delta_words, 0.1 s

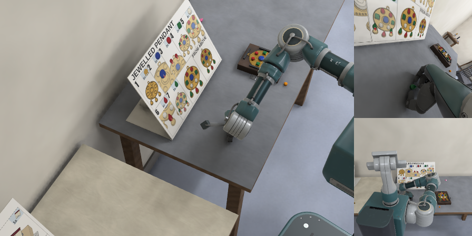R 141 1475 983, 0 100 0, 5 0 100, 15, tips 17 26 107, 17 68 107, 6 43 74, -10 40 66, -22 39 59. Base. Camera 1471, -3 81 58, 100 3 0

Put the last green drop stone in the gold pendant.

R left 1 up 1 tipaway 0 close 7t500505500i500495501m499500500r500500500l500500500 B500500500
